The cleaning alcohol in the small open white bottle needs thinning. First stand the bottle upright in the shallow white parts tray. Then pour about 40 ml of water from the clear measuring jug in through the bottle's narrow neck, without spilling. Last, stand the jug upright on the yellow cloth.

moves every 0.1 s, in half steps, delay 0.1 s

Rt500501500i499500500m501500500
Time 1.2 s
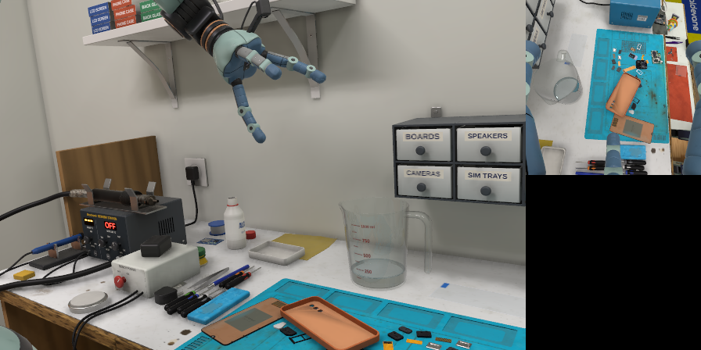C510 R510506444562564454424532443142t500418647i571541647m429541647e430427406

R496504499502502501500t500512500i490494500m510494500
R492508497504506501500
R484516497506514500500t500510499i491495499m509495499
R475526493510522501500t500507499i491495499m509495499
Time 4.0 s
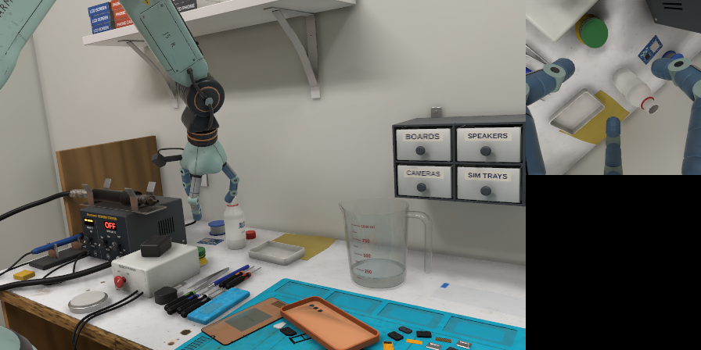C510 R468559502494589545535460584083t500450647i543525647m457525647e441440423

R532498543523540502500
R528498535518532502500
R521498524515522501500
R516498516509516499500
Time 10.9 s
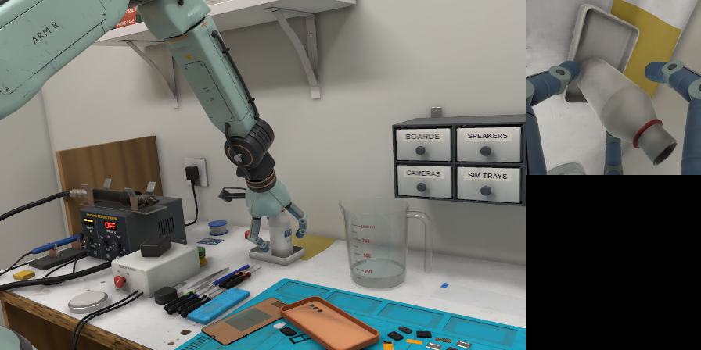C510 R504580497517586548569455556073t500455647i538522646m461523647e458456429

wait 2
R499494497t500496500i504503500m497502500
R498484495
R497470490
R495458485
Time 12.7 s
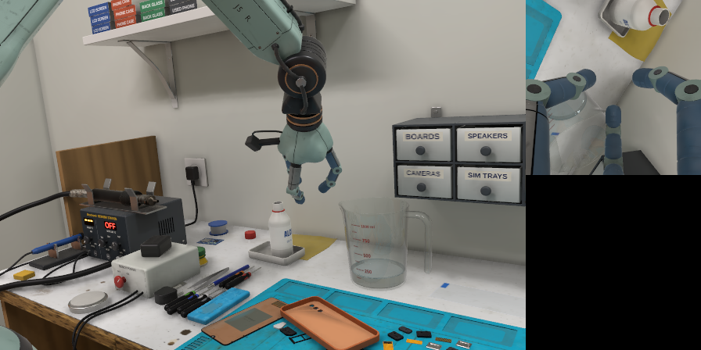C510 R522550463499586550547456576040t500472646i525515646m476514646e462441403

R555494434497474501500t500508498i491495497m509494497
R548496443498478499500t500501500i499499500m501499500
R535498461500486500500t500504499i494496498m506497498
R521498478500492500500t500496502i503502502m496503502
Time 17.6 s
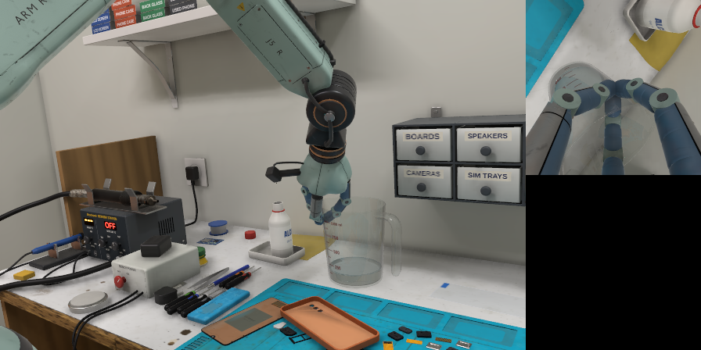C510 R522564466496587550544457579000t500496646i506505646m489506646e467449408

R469498527500514500500
R474500525500512500500
R480500521500510500500
R485502514500508500500
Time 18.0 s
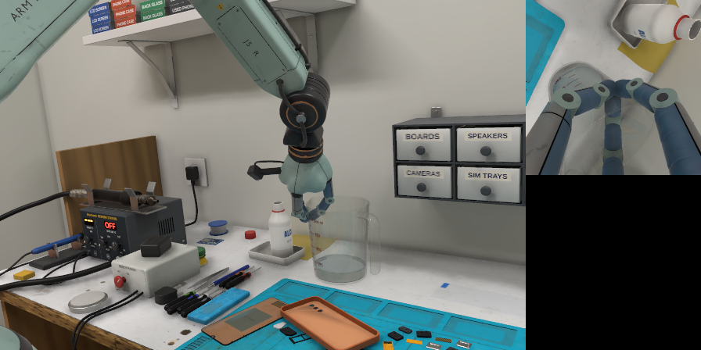C510 R516564471501587550551457574000t500496646i506505646m489506646e463446410

R491500507
R496500505t500505498i495496497m506497497
R499500502500500500500t500499500i499500500m501500500
Rt500498500i502501500m498501500
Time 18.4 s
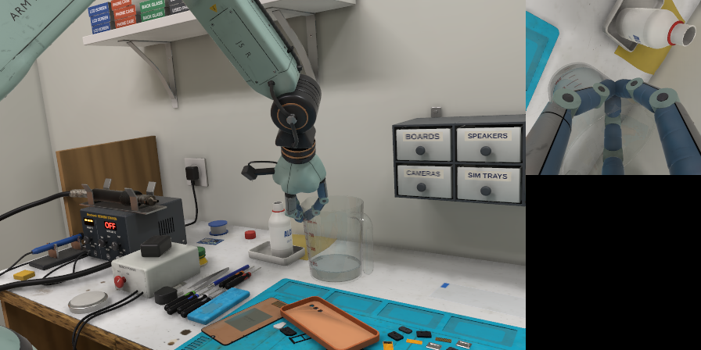C510 R515564472502587550553457573001t500495647i506505647m489506646e462446411

Rt500496500i503502500m496502500
Rt500487500i508504500m491506500
Rt500479499i513506500m485509500
Rt500483499m491506500
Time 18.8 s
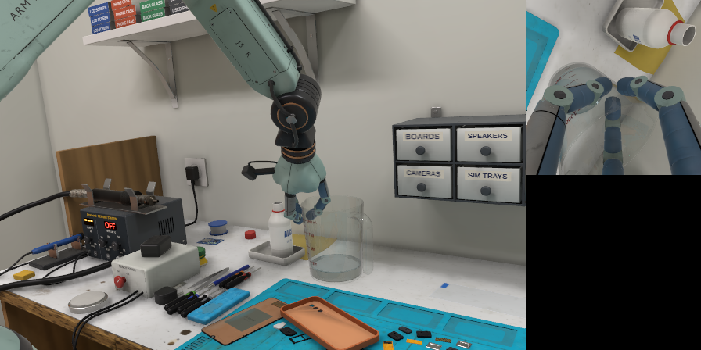C510 R515564472502587550553457573021t500482647i513509646m481511646e462446411

Rt500492500i508504500m498502500
Rt500499500i504502500
Rt500501500
Rt500501500i501500500
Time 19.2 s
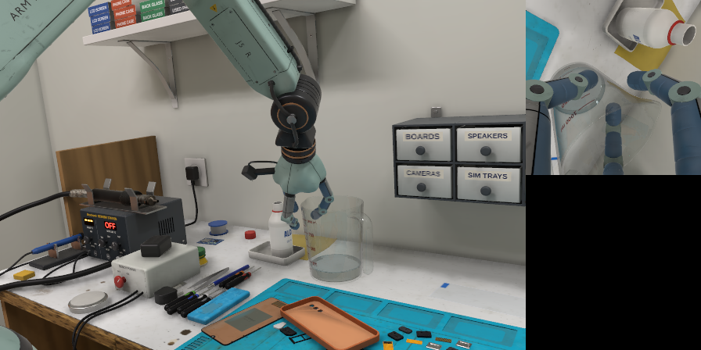C510 R515564472502587550553457573034t500475646i521513646m478513646e462446411

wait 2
R499490496
R500480489
R498464480
R498454474500498500500t500494500i506503500m494503500
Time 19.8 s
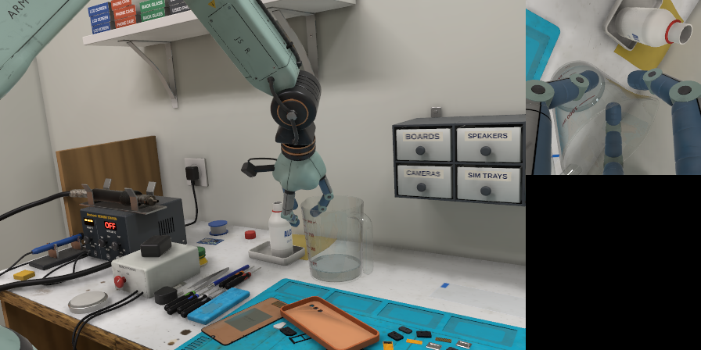C510 R515561471502587550553457573034t500475646i522513646m478513646e460443409

R502456477499492496500t500482500i516509500m484509500
R504468482496486492500t500471500i525515500m475514500
R508480490494478487500t500465500i531518500m469518500
R510490497495472485500t500463500i534519500m467519500
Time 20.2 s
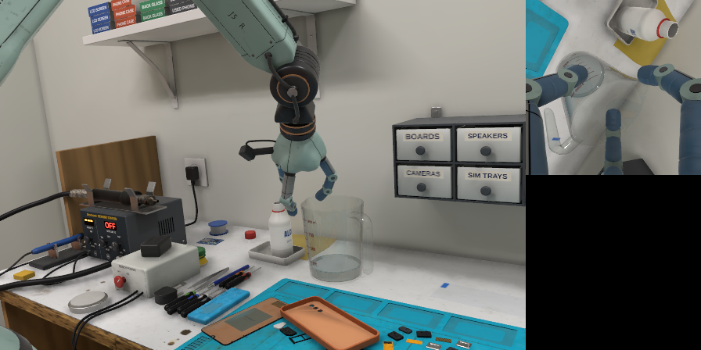C510 R516552466502587549545456577077t500452647i540523647m460523647e457439405

R510498501495468483500i526515499m474515499
R510500501493468483500t500486500
R510498501493468483500t500493499
R511496500493468483500m498501500
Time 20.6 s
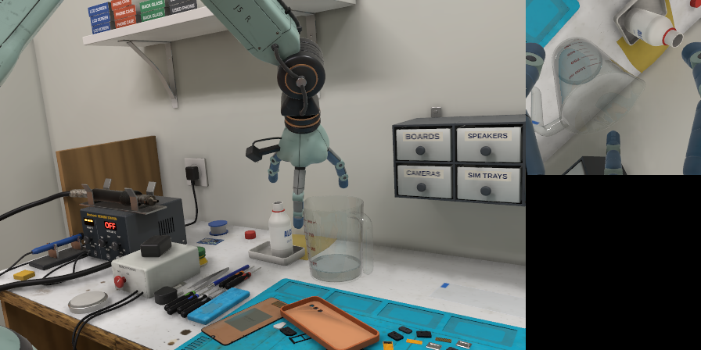C510 R518552466502589545519455587142t500420647i570540647m430540647e458440406

R511498500493468483500t500498499
R510498501493470483500t500501500
R510498501495470483500t500501500
R511498500495468483500
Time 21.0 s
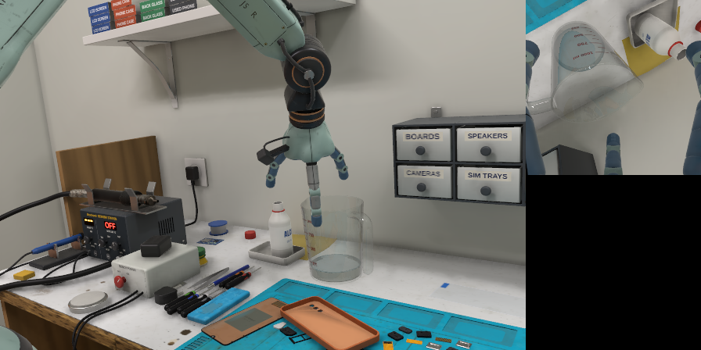C510 R520551466503591541492459591142t500418646i570541647m429541647e458440407

R511498498493468483500
R509498499493470483500
R508498501494468481500
R510498501493468483500
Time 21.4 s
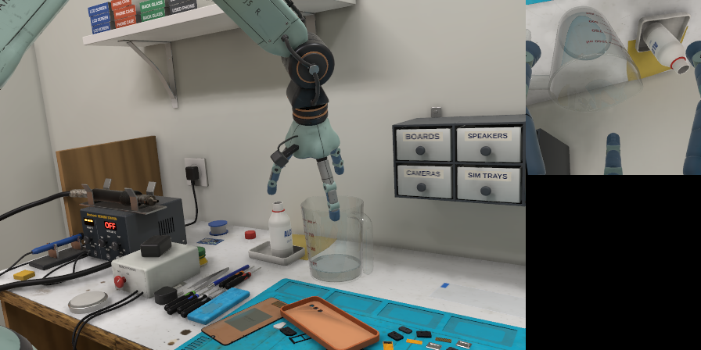C510 R523551466505592538465466587142t500419647i570541647m429541647e458441407

R511496500493470483500
R511498500495470483500
R509498499495468483500
R511498500493468483500
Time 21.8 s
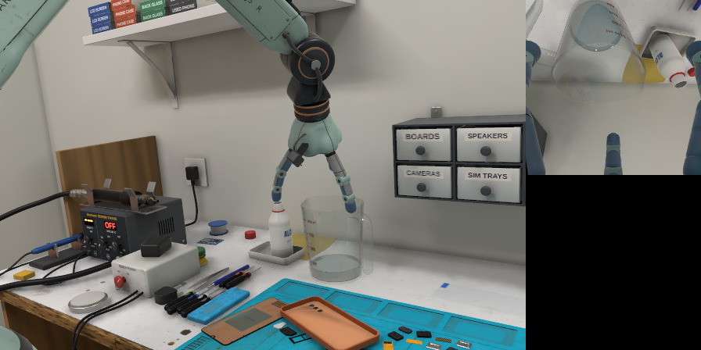C510 R525550466508593536440476577142t500419647i570541647m429541647e458441408

R510498501493470483500
R508498501495472483500
R506498500498480489500
R504498499498488493500
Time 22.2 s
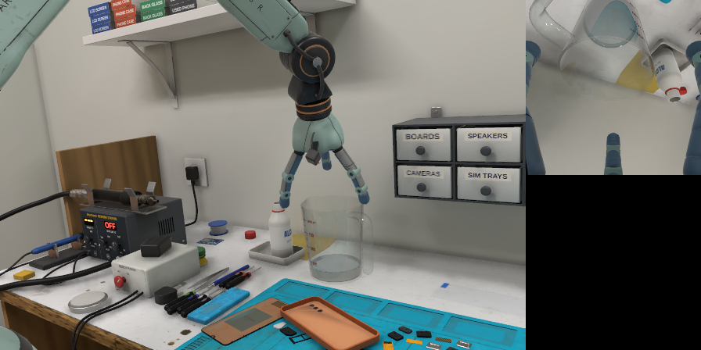C510 R527550466512593534423488562142t500419647i570541647m429541647e458441408

hold
R500500500498498499500
hold
hold
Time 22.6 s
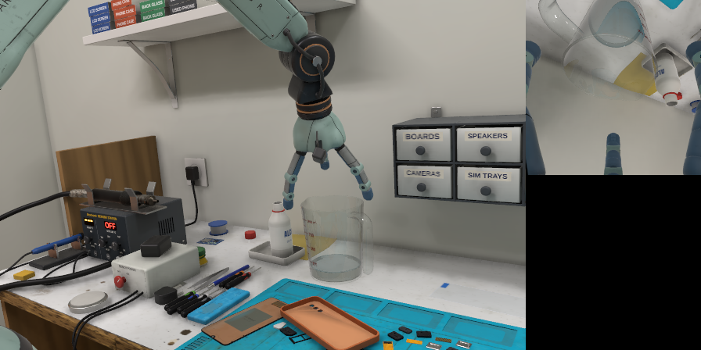C510 R528550466513593533420490559142t500419647i570541647m429541647e458441408

R501508503
R502518505
R506534508
R507546511
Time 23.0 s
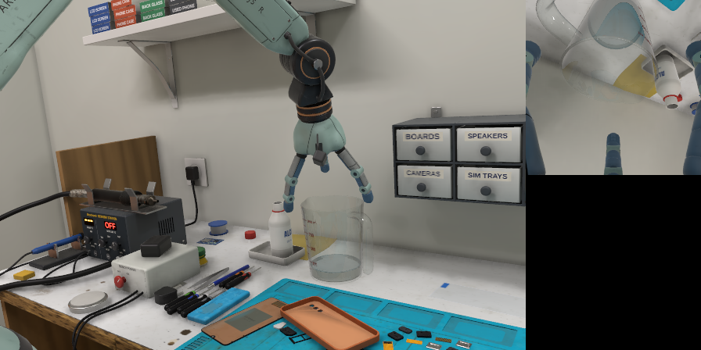C510 R528552466513593533420490559142t500419647i570541647m429541647e460443410

R506550513
R507548511
R506542508
R504536508503498499500
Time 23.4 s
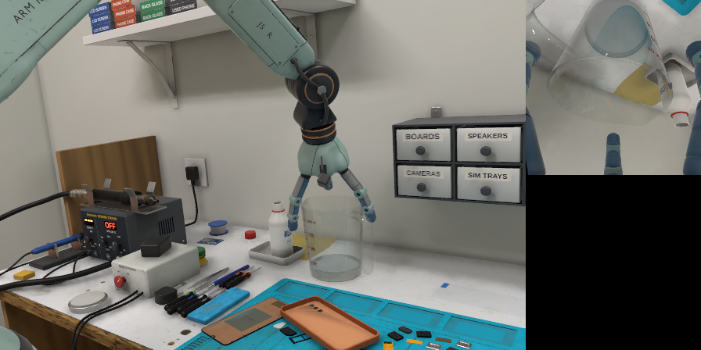C510 R529563469512594533420490559142t500419647i571541647m429541647e464449413

R501528504
R501518503500500500500
hold
hold
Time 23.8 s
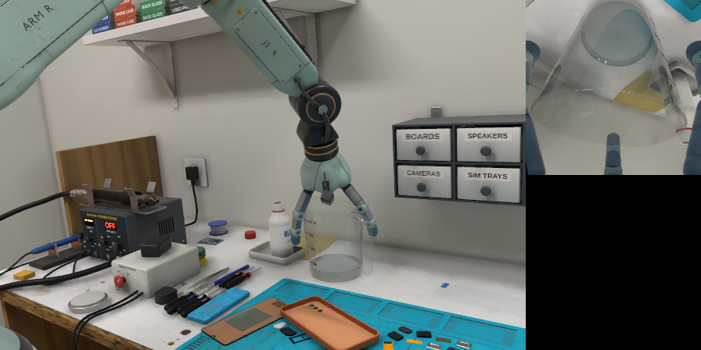C510 R530568470512593533419490558142t500418646i571541647m429541647e466452414

hold
Rt500512500i490494500m510494500
hold
Rt500511500i490494500m509495500
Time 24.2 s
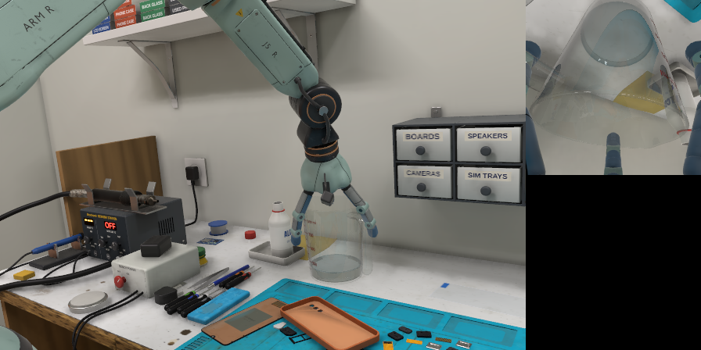C510 R530568470512593533419490558134t500425647i565537647m434538647e466452415

Rt500507500i491495500m495503500
Rt500506500i490494500
Rt500505500i490494500
R500500500t500499501i498499500m505498501
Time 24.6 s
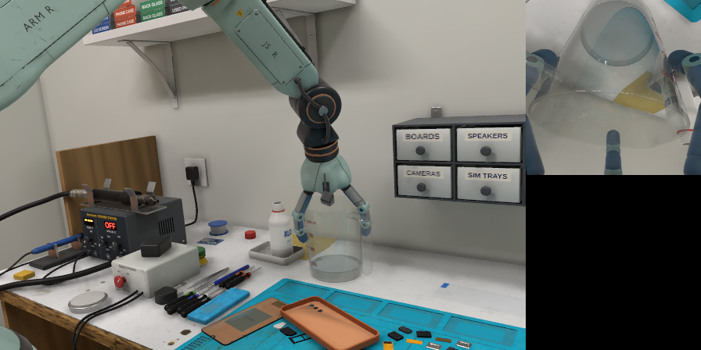C510 R530568470512593534420490558122t500434647i555532647m432539647e466452414

Rt500503502i491493501m515491503
Rt500511502i482488500m523487504
R500500500t500514501i477486499m524486503
Rt500515501m520489503
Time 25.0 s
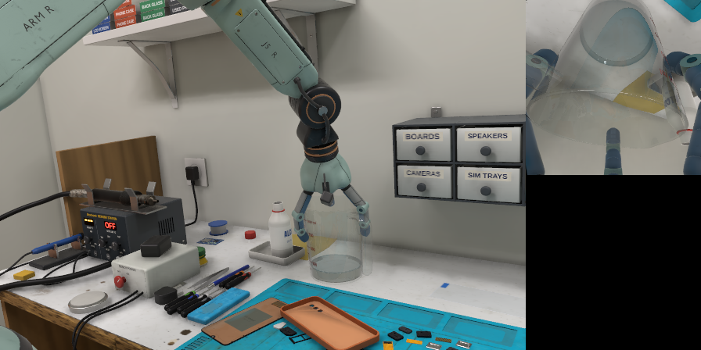C510 R530568470513593534420490559116t500434648i554531647m439535648e466452414

Rm518490503
Ri477487499m517491503
hold
hold
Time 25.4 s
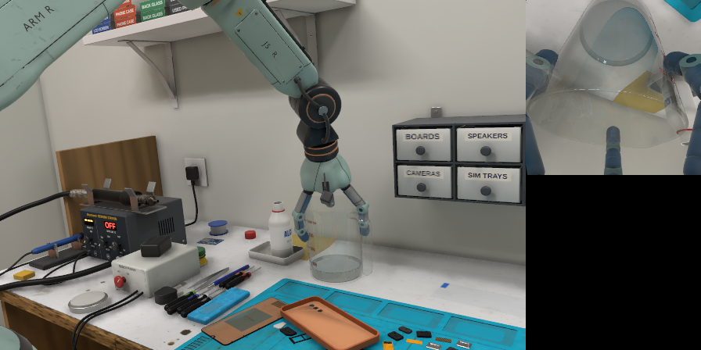C510 R530568470512593533420490559115t500434648i553531647m440534648e466452415

R498496499
R496492499
R493484502497496497500
R492476506492494493500
